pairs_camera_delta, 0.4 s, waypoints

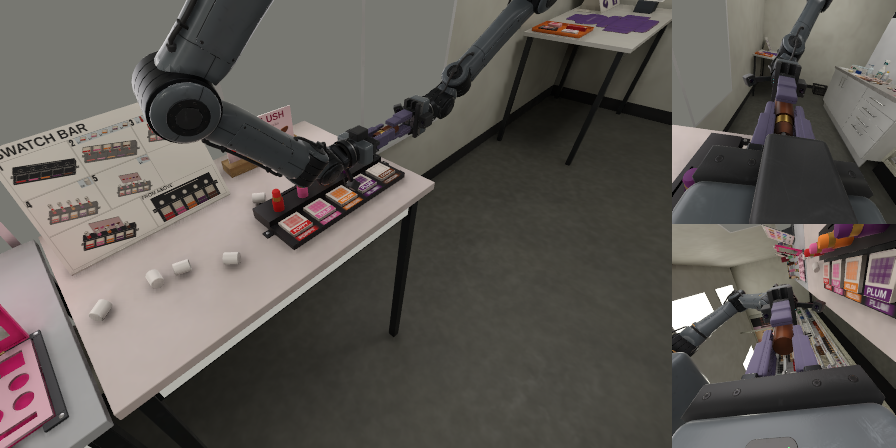R 144 -245 891, -73 49 -49, 4 74 67, 26. L 124 -232 878, 73 -48 48, 68 47 -56, 26. Base. Camera 598, -4 -74 -67

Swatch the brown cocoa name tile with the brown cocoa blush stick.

R: position x=+0 y=+0 z=+0 rotation rx=+0.2 ry=+0.0 rz=-0.1 grip=-26 | L: position x=-1 y=+1 z=-1 rotation rx=+0.0 ry=+0.0 rz=+0.1 grip=+17 | base forward=+0 left=+0 turn_left=+0.0
